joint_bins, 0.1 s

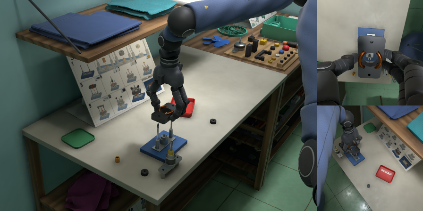R joints 9 131 -5 119 -72 37 -22, 489 -609 160, 1 0 -100, -79 61 -1, 52, tips 0 -37 176, 15 37 178, -15 37 178. Torso joints 371. Base. Camera 592 629 904, -5 -86 -50, -100 4 3

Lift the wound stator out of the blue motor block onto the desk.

135 132 120 127 128 131 121 62 128 128 128 128 128 128 128 128 128 127 128 128 128
